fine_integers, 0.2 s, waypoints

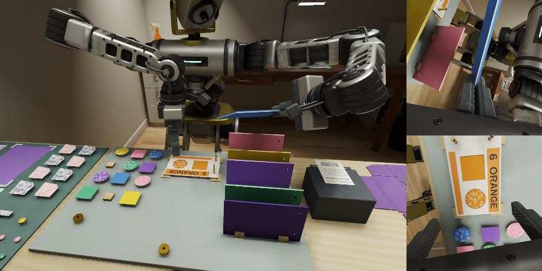R 335 2 99, 0 0 -100, 98 19 0, 110. L 333 273 205, -69 -52 -50, -50 -16 85, 3. Base. Camera 896 184 445, -85 -16 -49, -17 98 -2
33544,233,9901,-20024,-24186,-47,10998,33263,27280,20464,18196,-11038,-4496,327,0,0,0

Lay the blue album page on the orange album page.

33406,257,14901,-17951,-25759,-44,11000,32992,26041,20425,17463,-9738,-4890,27,-3,0,1
